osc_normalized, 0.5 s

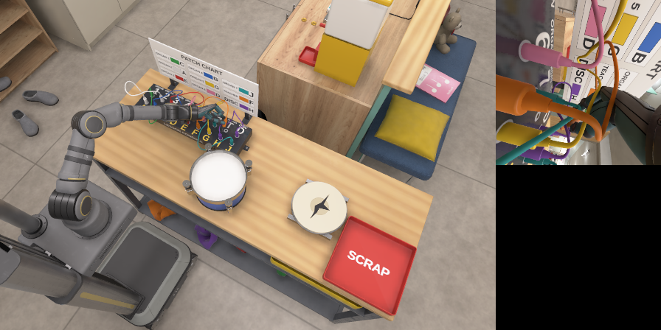R 649 -210 107, 3 -87 -49, 97 -10 23, 0, tips 6 30 104, 20 44 106, 5 38 53. Base. Camera 8 -680 1259, 39 22 -89, 48 -87 0

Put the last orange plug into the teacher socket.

[-0.046, -0.024, -0.010, -0.060, 0.327, 0.000, 1.00, 0.000, 0.000, 0.000, 0.000, 0.000, 0.000, 0.000, 0.000, 0.000, 0.000, 0.000, 0.000]
